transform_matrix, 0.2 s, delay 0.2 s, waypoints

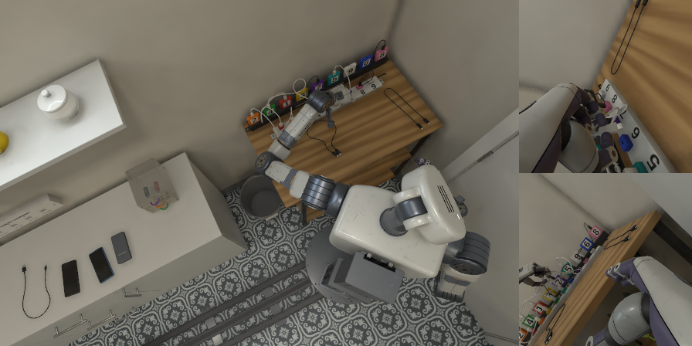R 417 -86 842, -3 100 2, 100 3 1, 96, tips 15 -12 123, 21 106 124, 4 106 125, -13 107 122, -28 104 102. L 571 322 935, 38 19 -91, -64 76 -10, 2, tips 18 -34 106, 18 -58 108, 6 -45 63, -10 -43 56, -22 -42 51. Base. Camera -201 157 2256, 23 25 -94, 42 -90 -13
right matrix: -0.014 0.999 -0.035 0.417 -0.022 0.035 0.999 -0.086 1.000 0.014 0.021 0.842; gripper: 0.096; thumb: 0.015 -0.012 0.123; index: 0.021 0.106 0.124; middle: 0.004 0.106 0.125; ring: -0.013 0.107 0.122; little: -0.028 0.104 0.102
left matrix: -0.667 -0.643 0.376 0.571 -0.622 0.759 0.193 0.322 -0.409 -0.105 -0.906 0.935; gripper: 0.002; thumb: 0.018 -0.034 0.106; index: 0.018 -0.058 0.108; middle: 0.006 -0.045 0.063; ring: -0.010 -0.043 0.056; little: -0.022 -0.042 0.051
base: 0.000 0.000 0.000

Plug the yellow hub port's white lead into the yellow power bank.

right matrix: -0.023 0.999 -0.042 0.416 -0.017 0.041 0.999 -0.085 1.000 0.023 0.016 0.842
left matrix: -0.365 -0.815 0.450 0.553 -0.551 0.578 0.602 0.436 -0.751 -0.028 -0.660 0.972; gripper: 0.000; thumb: 0.019 -0.040 0.103; index: 0.020 -0.051 0.104
